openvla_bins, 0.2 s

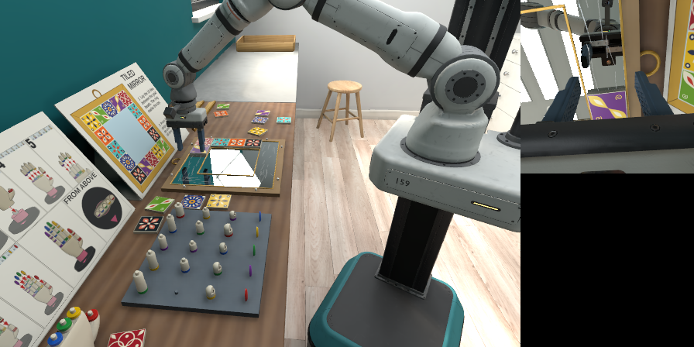R -215 -83 981, 3 85 53, -99 -6 15, 61. Base. Camera 502, -3 -85 -53

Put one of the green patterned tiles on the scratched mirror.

120 148 96 128 133 131 141 128 128 128
